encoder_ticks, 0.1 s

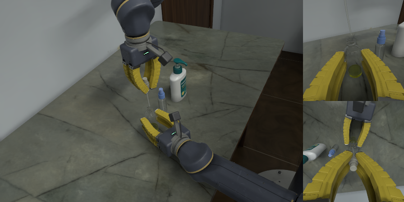R joints 91 -5 -105 61 -109 92 -104, 646 126 959, 0 0 -100, 62 79 0, 4. L joints 16 29 -37 87 -51 15 -104, 649 122 819, 73 -68 -7, -68 -73 0, 36. Camera 458 677 1410, 23 -72 -66, -97 -21 -12
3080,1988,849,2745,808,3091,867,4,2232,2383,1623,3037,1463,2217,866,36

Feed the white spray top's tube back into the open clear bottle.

3070,1984,846,2738,805,3083,870,0,2232,2383,1623,3037,1463,2217,866,3
